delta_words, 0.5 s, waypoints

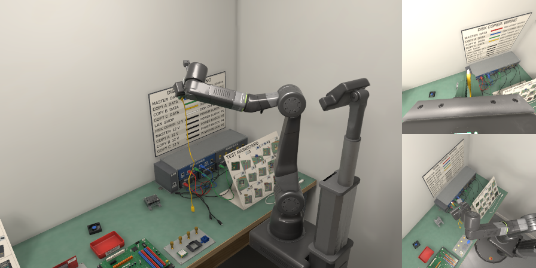R -105 542 1471, -33 64 70, 91 0 42, 8. Base. Camera 1189, -2 44 90, 100 4 0

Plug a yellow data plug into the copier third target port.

R right 2 up 25 away 1 tipaway 1 cw 2 tipleft 1 close 8 B500500500
